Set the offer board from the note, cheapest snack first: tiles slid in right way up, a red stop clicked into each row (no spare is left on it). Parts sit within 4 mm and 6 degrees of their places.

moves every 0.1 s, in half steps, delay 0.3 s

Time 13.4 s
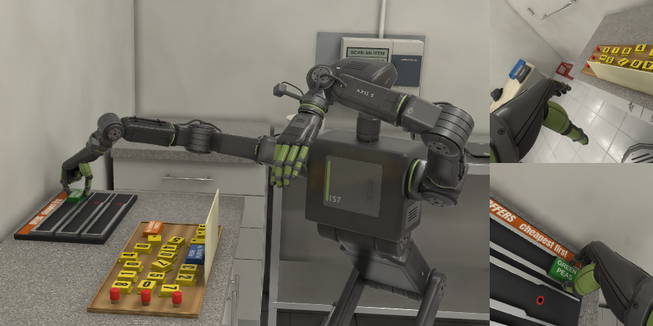C516 R380660727501600500400501509020t515522624i515570625m506545562r490543555l478542550e468626767 L528609616500600500554500584096t515512623i521394624m504394625r487393622l472396602e610579606

Ri500503500m500498507r500498506l501498506
R502490500t500501500i501500500m500500506l500499503
R504484499t500503500i500496500m500500505r500499507l501499505
R509478492498496502500t501506500r500499504
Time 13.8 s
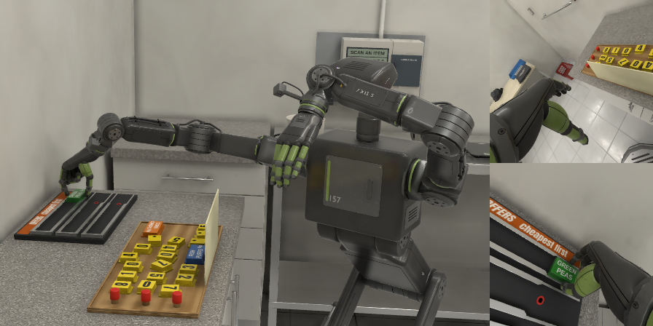C516 R380660727501600500400501509028t515517624i515577625m506544568r490542559l478541553e468626767 L528609616500600500554500584096t515512623i521394624m504394625r487393622l472396602e610579606

R515476483498492502500t501502500r500500503
R532478464498486500500t501506499i501494499r499500500
R549484443498478500500t500499500i500499500r500500501
R562490422496470501500i500501500
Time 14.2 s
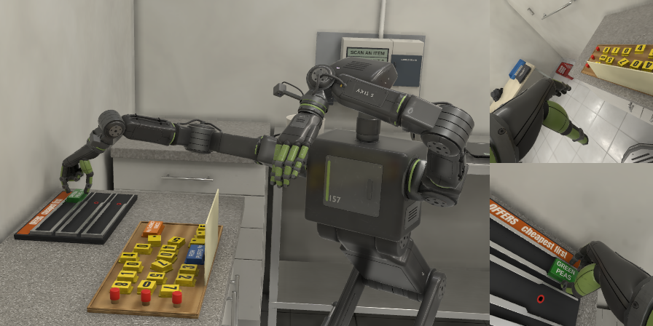C516 R381658727501600500400501508024t515520624i515574625m506543574r490540565l479539559e468626767 L528609616500600500554500584096t515512623i521394624m504394625r487393622l472396602e610579606

R570494411496466499500
R575496406494464499500
R575496404494464499500
R575498406495464497500
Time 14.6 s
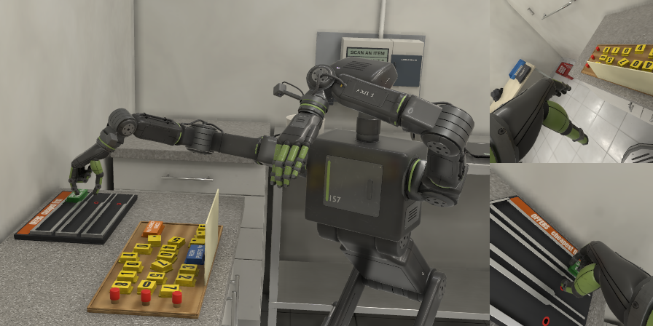C516 R392655712500600498401500488022t515521624i515573625m506543574r490540566l479539559e469627769 L528609616500600500554500584096t515512623i521394624m504394625r487393622l472396602e610579606

R575498406495462497500
R575498404493462497500
R575496404493464497500
R575496406495464497500
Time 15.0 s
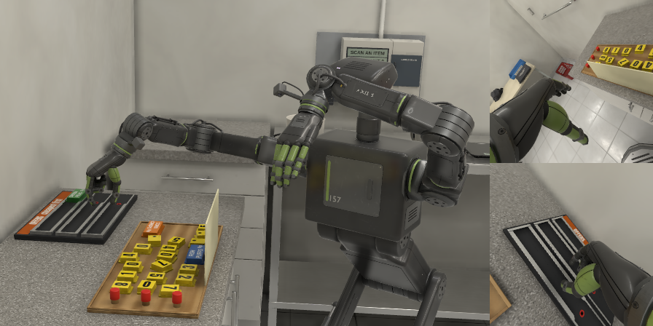C516 R407655694503600495406501465023t515521624i515573625m506543574r490540566l479539559e468626768 L528609616500600500554500584096t515512623i521394624m504394625r487393622l472396602e610579606

R575496406495462497500e483480460
R575496404495462497500e482476452
R573496404495464497500e481476447
R575498406497464496500e482478442
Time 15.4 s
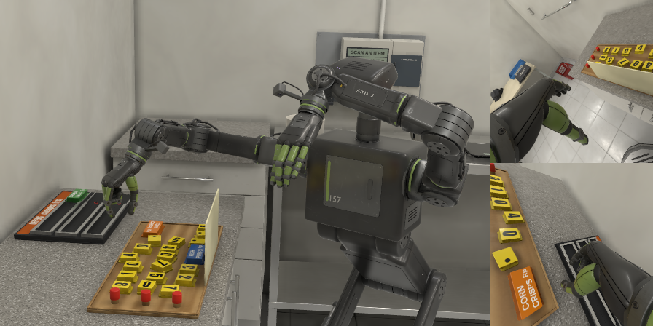C516 R423655673507599493420501440023t515521624i515573625m506543574r490540566l479539559e465624762 L528609616500600500554500584096t515512623i521394624m504394625r487393622l472396602e610579606

R575498406497464496500e482480434
R573496406495464497500e486480429
R573496404495464495500e489480423
R575496404497464494500e492486416
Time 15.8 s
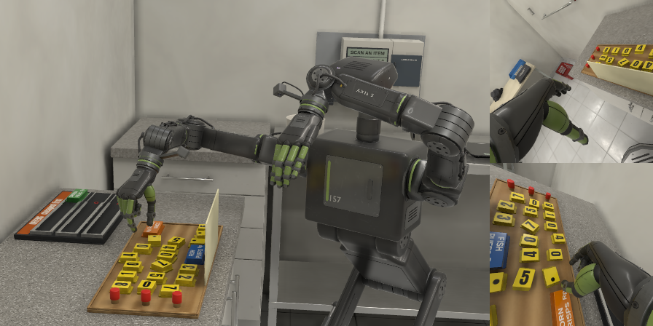C516 R440655651512599493441501420023t515521624i515573625m506543574r490540566l479539559e461618749 L528609616500600500554500584096t515512623i521394624m504394625r487393622l472396602e609578606

R575498406497464496500e496488409
R572500410497464496500e502490408
R567502415497468496500
R553504434497476496500
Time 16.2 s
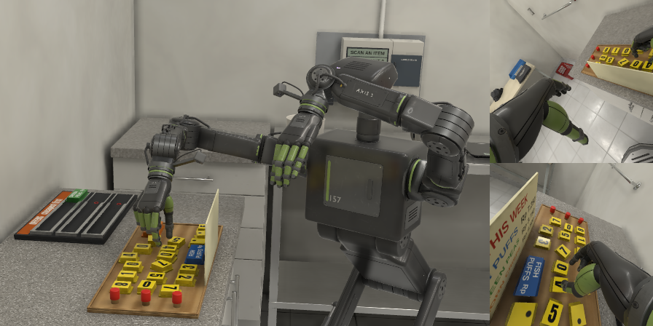C516 R458655627518598496469501405023t515521624i515573625m506543574r490540566l479539559e458614732 L528608616500600500554500584096t515512623i521394624m504394625r487393622l472396602e609578606

R539506455499482496500
R520504476500490498500
R509506492
R504502499498500500500
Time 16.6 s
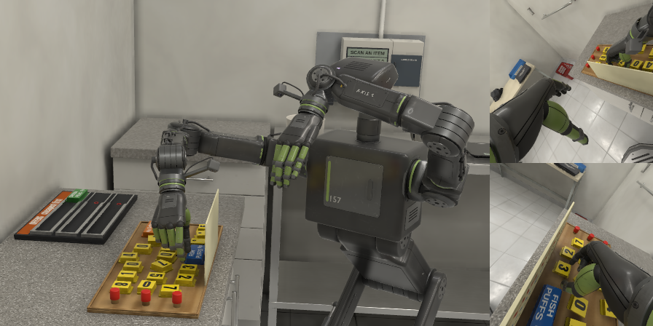C516 R471656612521598499489501401023t515521624i515573625m506543574r490540566l479539559e459613713 L528609616500600500554500584096t515512623i521394624m504394625r487393622l472396602e609578606

R502502502
hold
hold
hold
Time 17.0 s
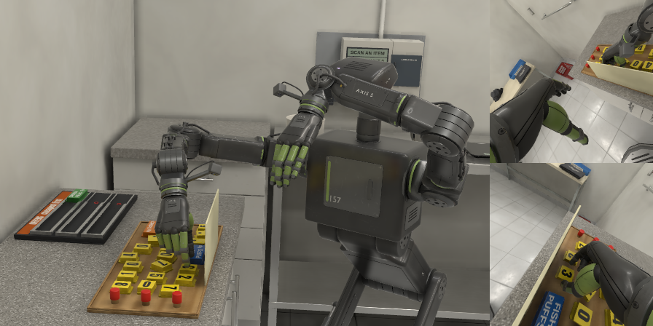C516 R473658609522598499493501400023t515521624i515573625m506543574r490540566l479539559e460614709 L528609616500600500554500584096t515512623i521394624m504394625r487393622l472396602e609578607

R504500497
R503504495
R504510497
R502512500
R502512500
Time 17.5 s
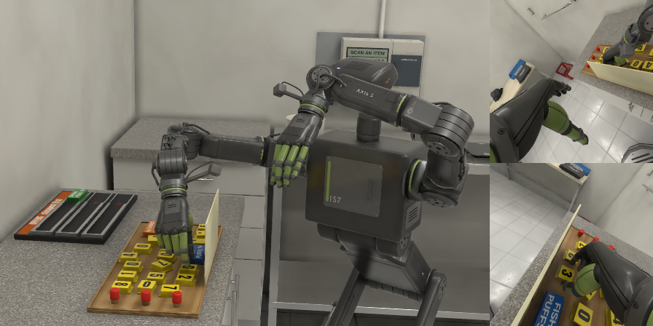C516 R473658609522598499493501400023t515521624i515573625m506543574r490540566l479539559e460614709 L528609616500600500554500584096t515512623i521394624m504394625r487393622l472396602e609578606

R502512500t500505500i500496500
R502508502
R502504502t500505500i500496500
Rt500504500i500496500
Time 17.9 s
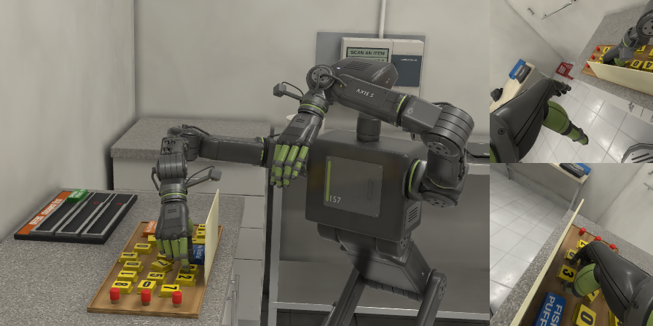C516 R473661608522597499493501400023t515521624i515573625m506543574r490540566l479539559e460616709 L528609616500600500554500584096t515512623i521394624m504394625r487393622l472396602e609578606

Rt500501500i500499500
R504492499t500508498i501492498m500500498r500500498l500500499
R504488499t501514496i502486496m500500497r500500497l500500497
R502482502t501516496i502484496m500500497
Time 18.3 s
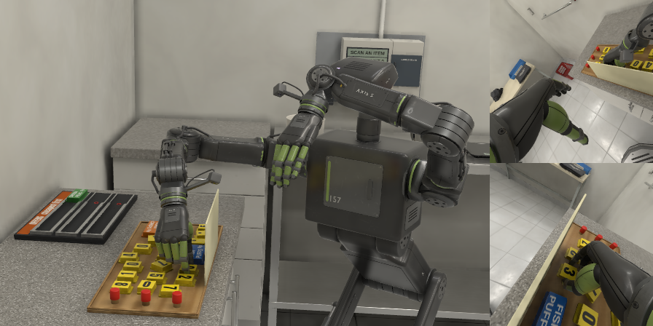C516 R473663608522598499493501400017t515525624i515570625m506543574r490540566l479539559e459616709 L528609616500600500554500584096t515512623i521394624m504394625r487393622l472396602e609578606

R501476504t501516496i502484496m500500497r500500497l501500497
R495474515m500500497r500500497
R489476532m500500497l501501498
R478480559m500500497r499500497l500500498e491496554
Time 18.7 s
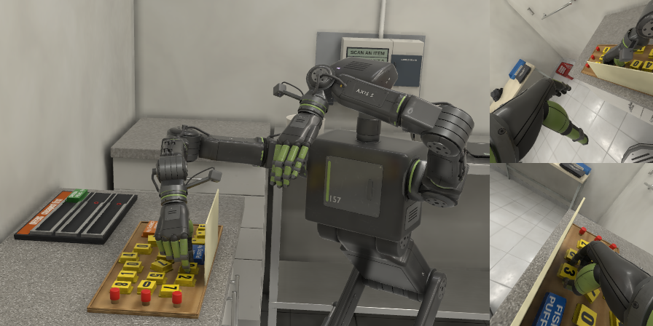C516 R473661608522597499493501400014t515527624i516568625m506543571r491540564l479539557e460616709 L528609616500600500554500584096t515512623i521394624m504394625r487393622l472396602e609578606

R467486581502500500500e491500575
R460492598m500500497r500500497l500500498e493508588
R458496607e498514596
R458498609e505518599
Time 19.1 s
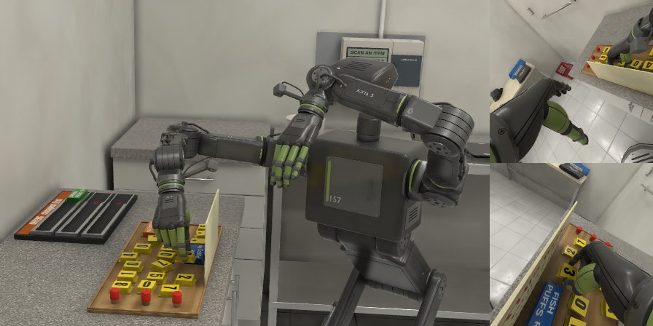C516 R471657613522598499493501400014t515527624i516568625m507543568r491540561l479540554e458615716 L528609616500600500554500584096t515512623i521394624m504394625r487393622l472396602e609578606

R458498609m500501498r500501499l500501499
R458498609
R458498609
R458500609t502516496m500501499r499501499l500501499
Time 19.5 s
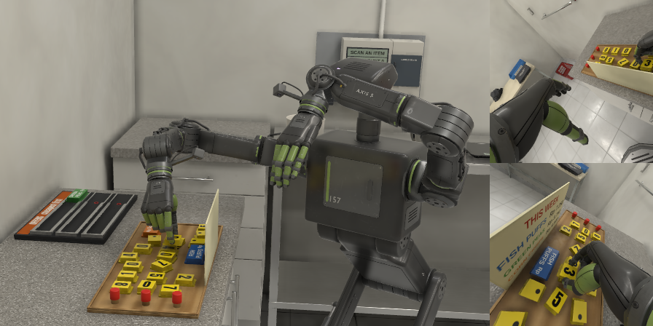C516 R460656638522598499493501400014t515527624i516568625m507543565r491540558l479540552e458617737 L528609616500600500554500584096t515512623i521394624m504394625r487393622l472396602e609579607

R458498607
R456498607
R458498607r500502499
R459504605500498500500
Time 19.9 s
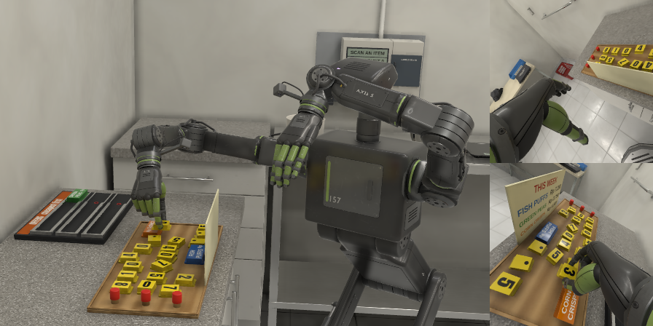C516 R450656662522597499493501400015t515527624i516568625m507545563r490541557l478541551e463623757 L528609616500600500554500584096t515512623i521394624m504394625r487393622l472396602e609579606

R462508596
R471514576
R481518552
R490518526
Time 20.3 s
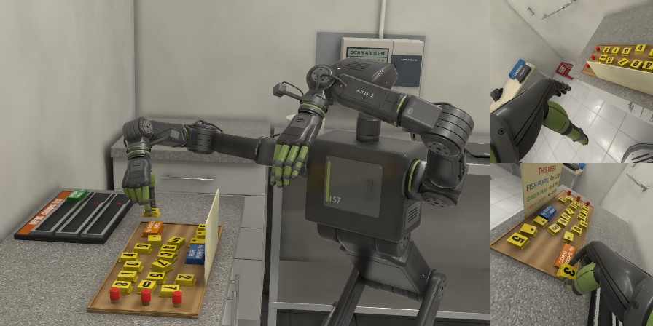C516 R440656686522597499493501400015t515527624i516568625m507545562r490543556l478542551e470627770 L528609616500600500554500584096t515512623i521394624m504394625r487393622l472396602e610579606

R497516509
R500512502
R502508500
R502504500
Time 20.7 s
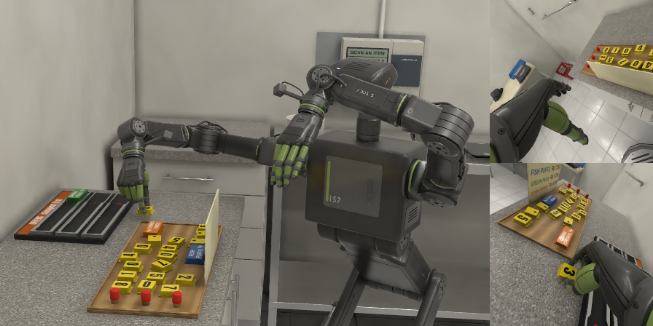C516 R435660698522597499494501400015t515527624i516568625m507545562r490543556l478542551e473628775 L528609616500600500554500584096t515512623i521394624m504394625r487393622l472396602e610579606

hold
hold
hold
R502500500
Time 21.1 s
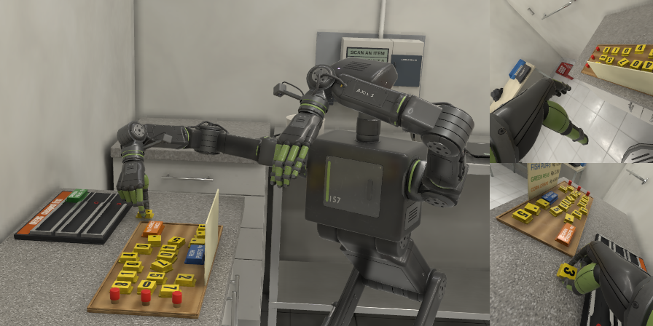C516 R434662699522597500494501400015t515527624i516568625m507545562r490543556l478542551e474629776 L528609616500600500554500584096t515512623i521394624m504394625r487393622l472396602e610579606

R502504500500502502500
R502504500
R502502500t502512497i501488497
Rt500504499i500496499
R502500500t500499500i500501500
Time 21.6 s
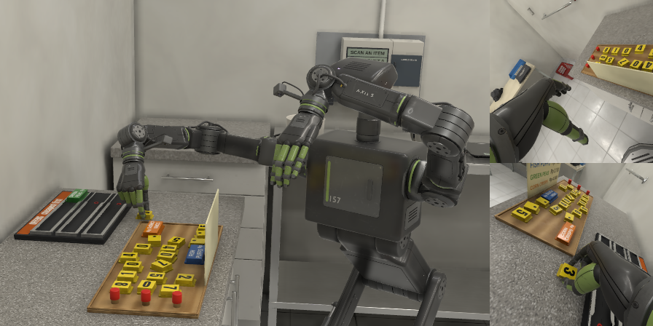C516 R434664699522598500493501400015t515527624i516568625m507545562r490543556l478542551e474629776 L528609616500600500554500584096t515512623i521394624m504394625r487393622l472396602e610579606

Rt500497500i501503500
Rt500497500i501503500
hold
Rt500497500i500501500m500499503r500499502l500499502
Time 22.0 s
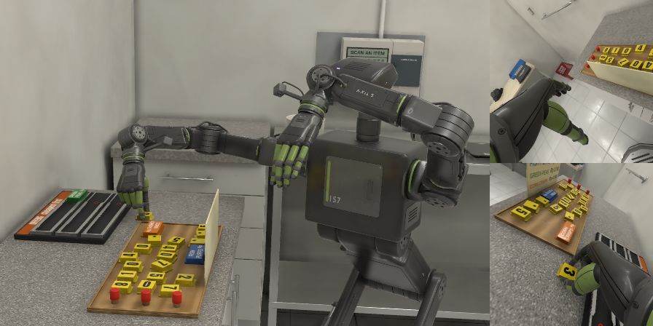C516 R434664699522598500493501400018t516525624i515570625m507545562r490543556l478542551e474629776 L528609616500600500554500584096t515512623i521394624m504394625r487393622l472396602e610579606

Ri499501500m500498507r500499504l500499503
Rm500498508r500497505l501498506
Rm500499507r500499506l500499504
Rm500500505r500500504
Rr500501503l500500502
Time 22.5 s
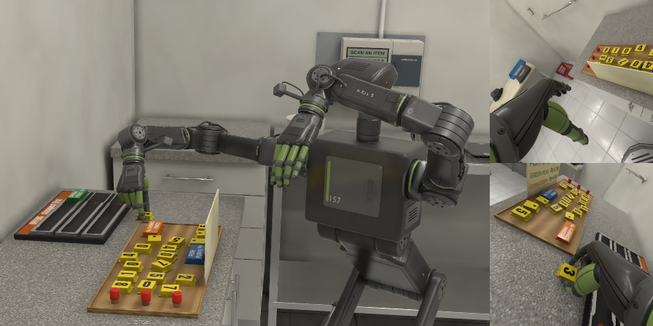C516 R434664699522598500493501400022t515521624i516572625m507544566r490542558l478541552e474629776 L528609616500600500554500584096t515512623i521394624m504394625r487393622l472396602e610579606

Rr500500502
R502496500l501500502
R502490500r500499501
R502482500t500497500i500503500r500499501l500500501
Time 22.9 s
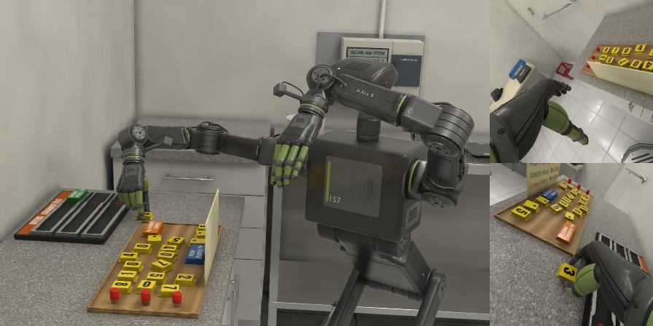C516 R434664699522598500493501400022t515521624i515573625m507543573r490541564l478539557e474629776 L528609616500600500554500584096t515512623i521394624m504394625r487393622l472396602e610579606

R502472500500506500500l500500501
R502466500500514500500
R502472502500530500500e510510510
R502478502500546500500e520516521
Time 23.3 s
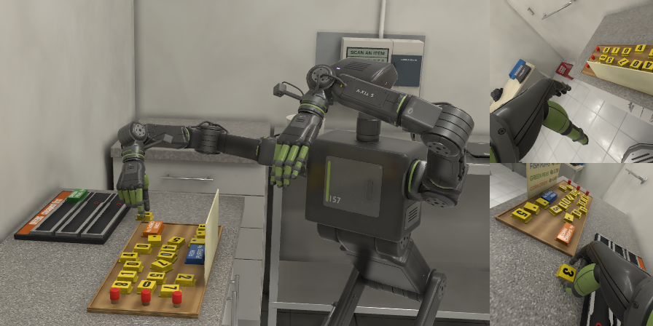C516 R434662699522598499492501400024t515520624i515574625m507543574r490540566l478539559e474629776 L528609616500600500554500584096t515512623i521394624m504394625r487393622l472396602e610579606

R502488502500562498500
R502496502500572498500
R503500504500578500500
R504498501500578500500
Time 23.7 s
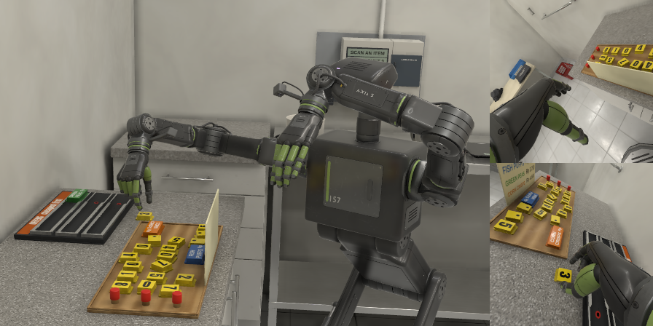C516 R434656699521598494465501406026t515518624i515576625m507543574r490540566l478539559e476631779 L528608616500600500554500584096t515512623i521394624m504394625r487393622l472396602e610579606

R504496499500578500500e510500508
R502498500500580500500
R502500502500578500500
R502502500500570498500
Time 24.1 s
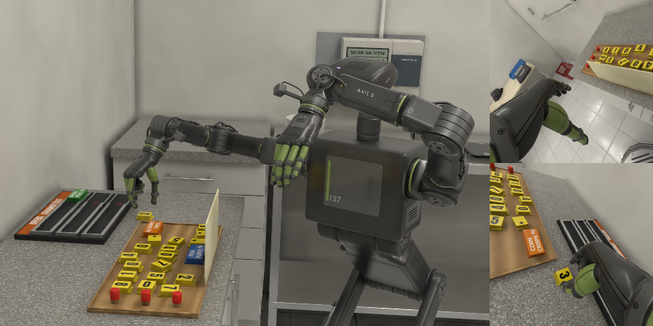C516 R434657699514598483419501441026t515518624i515576625m507543574r490540566l478539559e483631785 L528608616500600500554500584096t515512623i521394624m504394625r487393622l472396602e610578606

R502506498498556500500
R502508500500540500500
R504508499500522500500
R502506500500508500500
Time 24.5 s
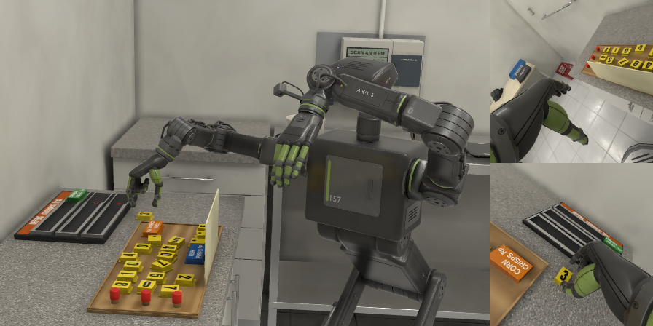C516 R434657699504598479401501487026t515518624i515576625m507543574r490540566l478539559e481629783 L528608616500600500554500584096t515512623i521394624m504394625r487393622l472396602e609578606

R502504500
R502502500
hold
hold
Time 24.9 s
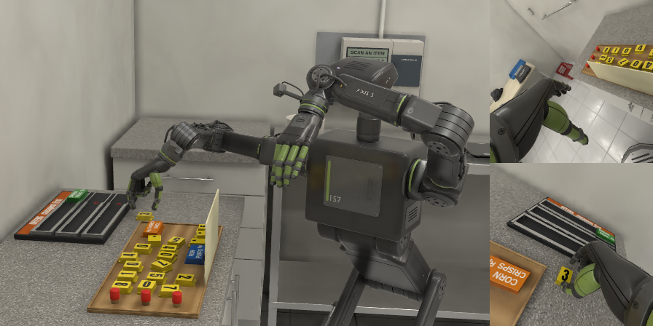C516 R434659699499598478400501507026t515518624i515576625m507543574r490540566l478539559e478628781 L528609616500600500554500584096t515512623i521394624m504394625r487393622l472396602e609578606

hold
R504500497
R505504495502500500500
R505508495
R504512497
R502512500
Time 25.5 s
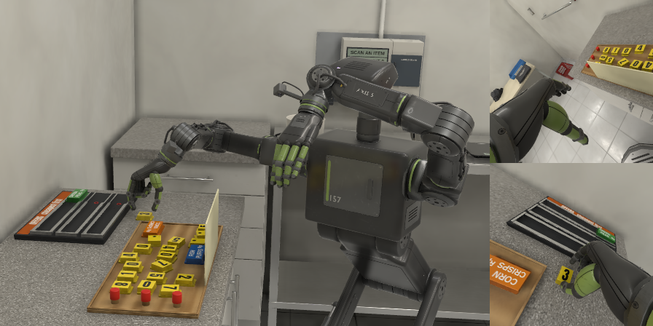C516 R434660699500598478400501506026t515518624i515576625m507543574r490540566l478539559e478628781 L528609616500600500554500584096t515512623i521394624m504394625r487393622l472396602e609578606

R502512500t500506500i500496500
hold
R502502500i500496500
Rt500504500i500496500
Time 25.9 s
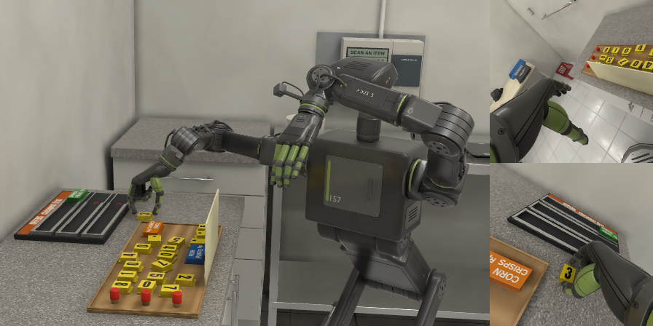C516 R435663698500598479400501506026t515518624i515576625m507543574r490540566l478539559e478628781 L528609616500600500554500584096t515512623i521394624m504394625r487393622l472396602e609578606

R502498500t499500500i500501500
R502492500t500506499i501494499r500500499l500500499
R502484500t500512497i501488497m500500497r500500497l500500497e500508500
R500476500t502516496i502483496l501500497
